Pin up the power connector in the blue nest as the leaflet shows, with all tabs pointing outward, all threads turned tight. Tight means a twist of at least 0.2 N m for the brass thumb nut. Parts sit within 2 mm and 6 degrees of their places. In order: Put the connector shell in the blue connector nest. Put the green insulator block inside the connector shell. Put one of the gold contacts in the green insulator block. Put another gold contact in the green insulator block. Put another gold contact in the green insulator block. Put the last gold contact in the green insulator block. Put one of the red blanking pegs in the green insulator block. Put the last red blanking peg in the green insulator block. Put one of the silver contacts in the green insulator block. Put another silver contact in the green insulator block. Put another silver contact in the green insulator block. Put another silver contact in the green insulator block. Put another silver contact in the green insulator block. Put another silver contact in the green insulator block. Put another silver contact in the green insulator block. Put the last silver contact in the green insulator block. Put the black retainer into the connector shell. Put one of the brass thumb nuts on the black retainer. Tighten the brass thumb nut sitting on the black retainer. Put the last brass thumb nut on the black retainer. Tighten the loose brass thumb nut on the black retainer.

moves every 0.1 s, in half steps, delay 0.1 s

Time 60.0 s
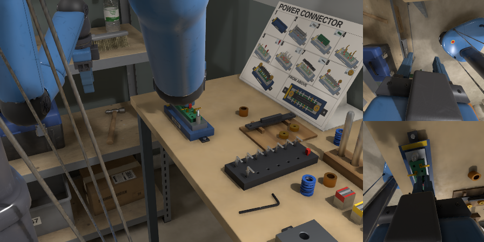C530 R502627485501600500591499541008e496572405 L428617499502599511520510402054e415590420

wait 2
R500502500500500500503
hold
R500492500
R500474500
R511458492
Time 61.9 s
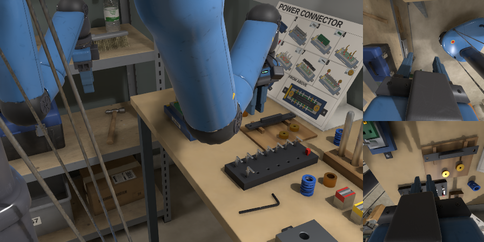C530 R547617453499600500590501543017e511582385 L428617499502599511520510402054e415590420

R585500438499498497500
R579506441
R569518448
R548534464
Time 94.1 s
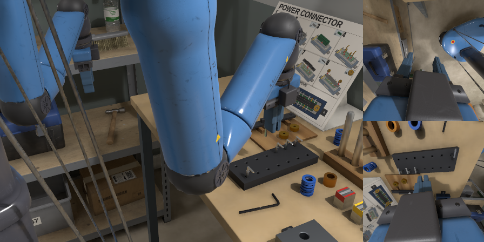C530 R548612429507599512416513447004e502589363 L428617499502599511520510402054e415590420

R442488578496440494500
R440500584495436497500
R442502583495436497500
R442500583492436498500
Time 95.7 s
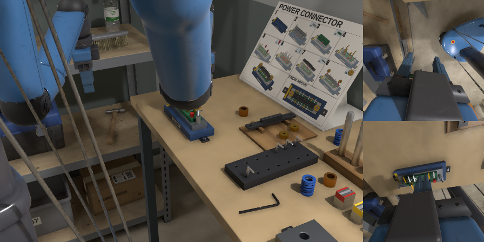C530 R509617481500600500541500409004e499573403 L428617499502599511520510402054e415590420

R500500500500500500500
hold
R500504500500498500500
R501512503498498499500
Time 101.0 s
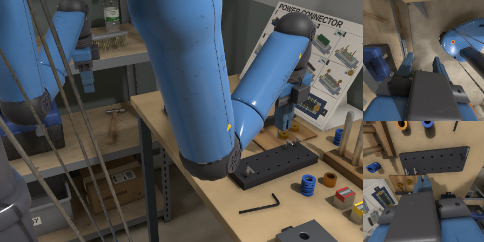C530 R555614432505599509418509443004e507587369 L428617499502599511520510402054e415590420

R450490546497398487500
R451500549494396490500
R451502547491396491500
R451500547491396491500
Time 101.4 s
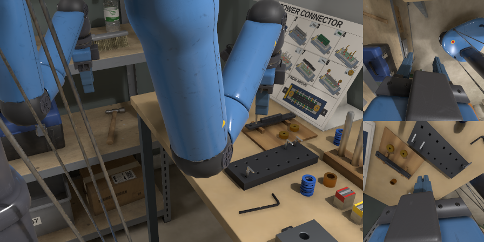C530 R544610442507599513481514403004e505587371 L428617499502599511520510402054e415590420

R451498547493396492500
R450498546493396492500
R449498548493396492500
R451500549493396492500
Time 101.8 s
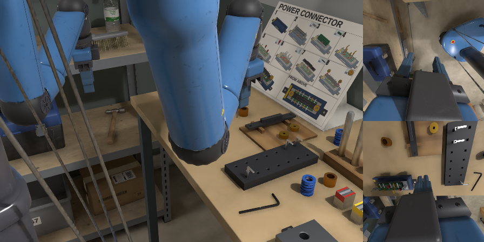C530 R533610452505599511557507418004e504585378 L428617499502599511520510402054e415590420

R453500548495396493500
R451500547494396495500
R451498549491396495500
R451498549491396495500
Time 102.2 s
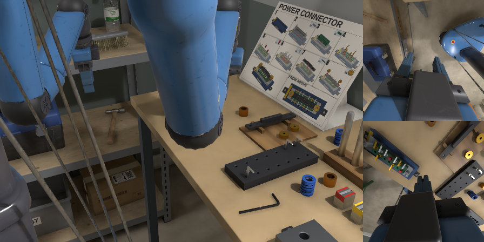C530 R522610463502600508599499484004e502582386 L428617499502599511520510402054e415590420

R451498549492396498500
R451498549492396498500
R451498549494396499500
R450500546496396500500
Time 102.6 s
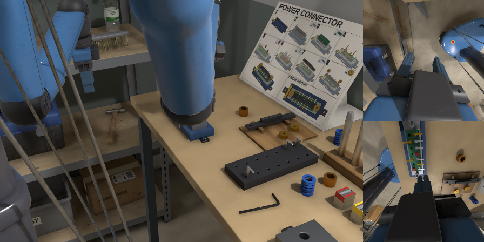C530 R511610473500600502580499560004e500577398 L428617499502599511520510402054e415590420

R450500546500396500500
R451498547502396501500
R452500545502398501500
R457510541502410501500
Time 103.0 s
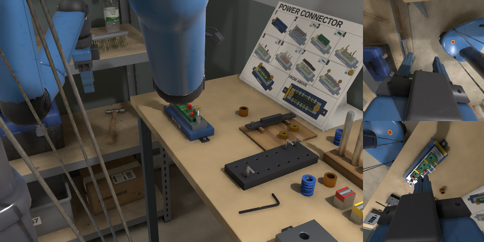C530 R500610484500600499512501599004e496571407 L428617499502599511520510402054e415590420

R466522532503428499500
R480534517501458498500
R495538506500484500500
R500524500
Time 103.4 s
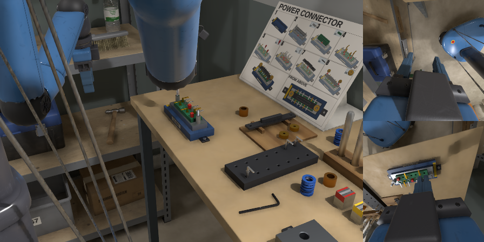C530 R492615491500600499460501592004e492567412 L428617499502599511520510402054e415590420

R501508498
hold
hold
R498506499
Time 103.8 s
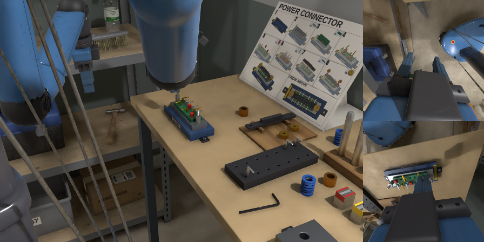C530 R492618491500600500458500591004e493567411 L428617499502599511520510402054e415590420

R498512499501502498500
R500514500
R500516500
R501520498
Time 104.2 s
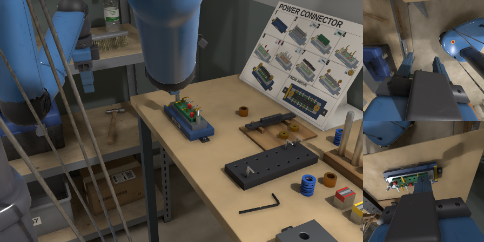C530 R492620491501600500459500591004e492568411 L428617499502599511520510402054e415590420

R501524498
R500526500
R500524500
R500514500
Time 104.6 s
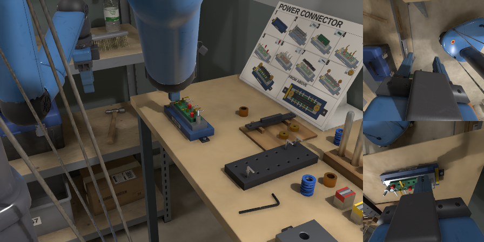C530 R492626491501600500459500591004e492568411 L428617499502599511520510402054e415590420

R500504500
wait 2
R500502500500500500504
hold
R500490500
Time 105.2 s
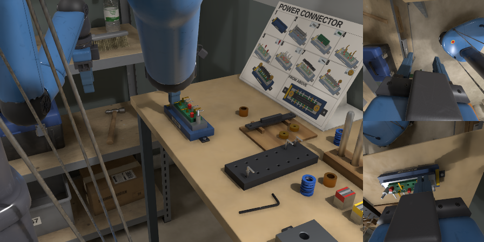C530 R492627491501600500459500591004e492568411 L428617499502599511520510402054e415590420

R500474500
R507460495499514502500
R520454483499540502500
R535464471500566500508
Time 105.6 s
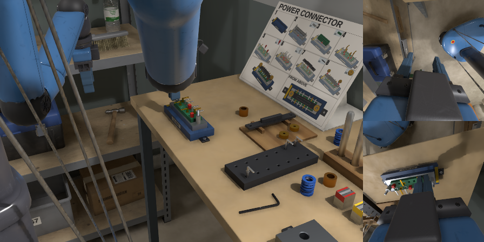C530 R492622490500600500463500593006e493568410 L428617499502599510520510402054e415590420

R547482461500588500500
R554494456499600502500
R557500455499602502500
R554502456498602499500
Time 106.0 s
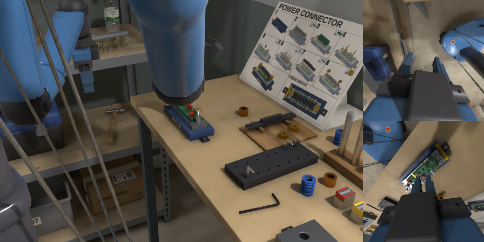C530 R502617483500600500525500597014e497573404 L428617499502599511520510402054e415590420

R554500456498602499500
R554500456500604500500
R554500456499604502500
R554500456499604502500
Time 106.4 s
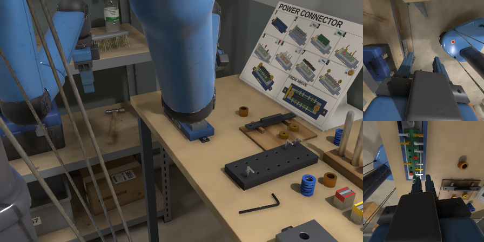C530 R514617473500600500586500551014e501578396 L428617499502599510520510402054e415590420

R554500456498602499500
R554500456498602499500
R554500456500604500500
R554500456500604500500
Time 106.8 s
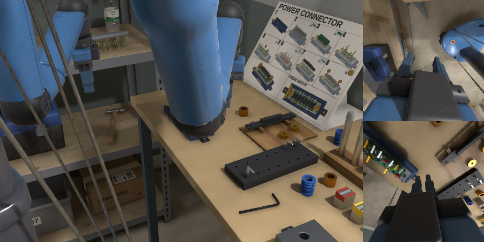C530 R527617463500600500597500474014e505581390 L428617499502599511520510402054e415590420

R554500456498602499500
R554500456500602500500
R554500456500604500500
R554500456499604502500
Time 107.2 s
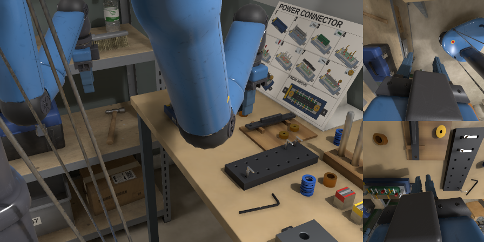C530 R539617454500600500549500413014e508583384 L428617499502599511520510402054e415590420

R553498457500602500500
R554500456501602498500
R554500456501602498500
R552502455502602501500
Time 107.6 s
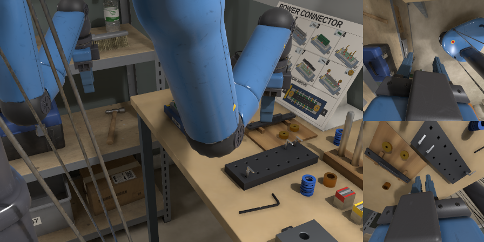C530 R551617444500600501472501404014e511584379 L428617499502599511520510402054e415590420

R551508456501602503500
R543522468500582504500
R525538481504548504500
R511536492505522503500
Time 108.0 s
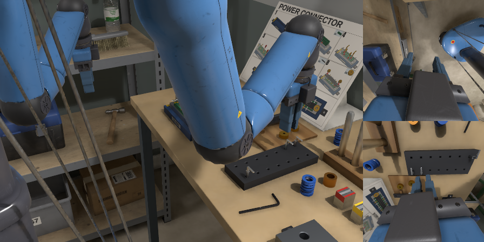C530 R562620435499600501415500447014e514584376 L428617499502599511520510402054e415590420

R501518498
R500502500
R500500500500500500500
R500500500
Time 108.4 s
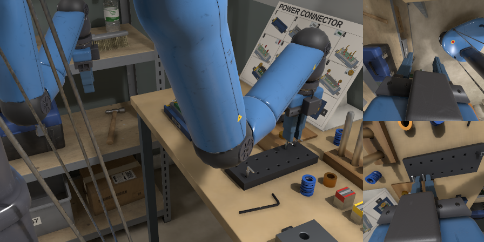C530 R563625434498600504411500455014e513585374 L428617499502599511520510402054e415590420

hold
R500504500
R500516500
R500522500503500499500
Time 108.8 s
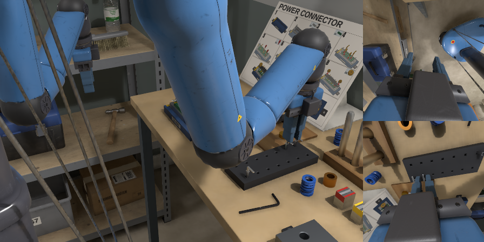C530 R564626434497600504411500455014e513585374 L428617499502599511520510402054e415590420

R502522501
R500516500500500500492
hold
R500500500
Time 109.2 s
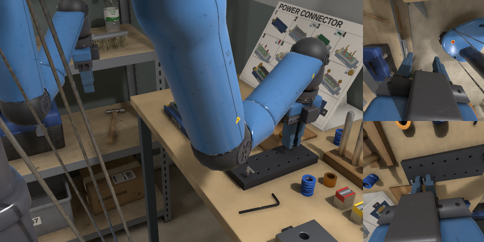C530 R564630434498600505411500455014e513585373 L428617499502599511520510402054e415590420

hold
hold
hold
R501490498
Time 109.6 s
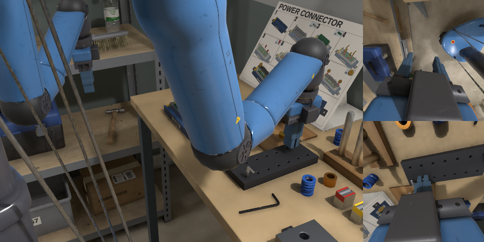C530 R564630434498600505411500455004e513585373 L428617499502599511520510402054e415590420

R501472498
R501450498499500497500
R498428499498498495500
R486424506501476489500
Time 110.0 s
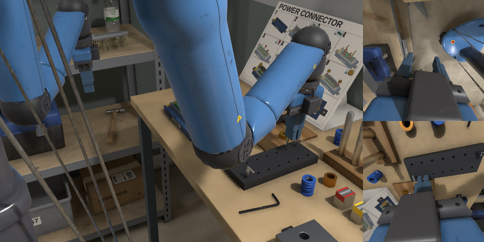C530 R564622434499600504411501455004e513585373 L428617499502599511520510402054e415590420

R466438519506440483500
R452460527506412483500
R449482535500400487500
R447496538496398489500
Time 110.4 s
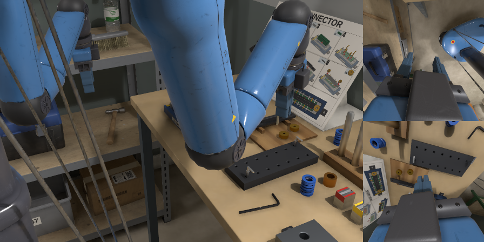C530 R556610439507599510444512418004e510586374 L428617499502599511520510402054e415590420

R446500540494396490500
R449500539493396492500
R449500539493396492500
R447500538495396493500
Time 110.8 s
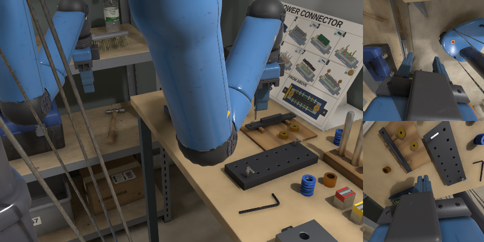C530 R544610447506599511520509402004e507585376 L428617499502599511520510402054e415590420

R447500538495396493500
R449498539495398493500
R449498539495398493500
R449500539495396493500
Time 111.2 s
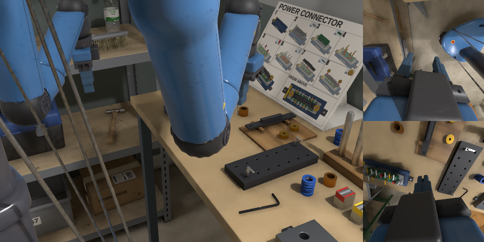C530 R533610456504599510584502446004e505584381 L428617499502599511520510402054e415590420

R449500539495396493500
R449500539495396493500
R448498541494396495500
R446498540493396496500
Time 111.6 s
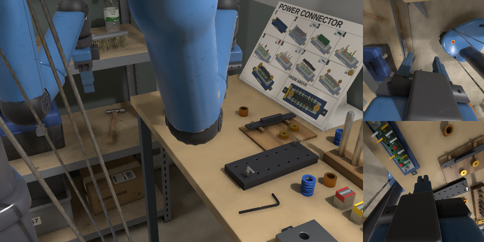C530 R521610464502600507597496523004e502582387 L428617499502599511520510402054e415590420

R447498538493396496500
R449500539493396496500
R448500541494396499500
R448498541494396499500
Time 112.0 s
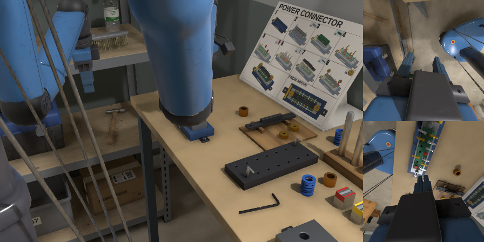C530 R509610473501600502551498586004e499578396 L428617499502599511520510402054e415590420

R449498539497396501500
R451506535500404500500
R458516530502418501500
R471528521502440501500
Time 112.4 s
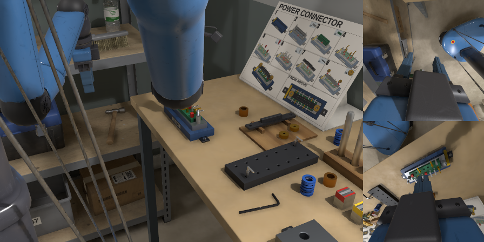C530 R498611481500600499479501598004e495573404 L428617499502599511520510402054e415590420

R487538509500472500500
R497532501500492500500
R500514500
hold
